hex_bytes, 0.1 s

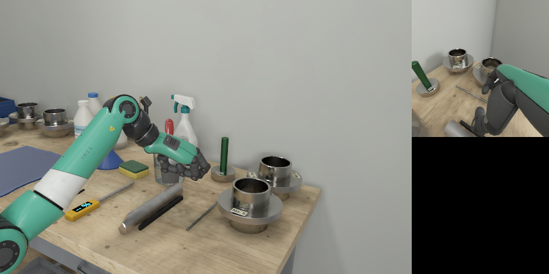R -43 399 862, 10 88 46, 96 4 -29, 22, tips 24 29 133, 25 87 135, 8 54 93. Camera 511, 1 31 95, 100 -4 0

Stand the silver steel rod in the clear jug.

72A8768427BB734877D1D800800800800800800800800800
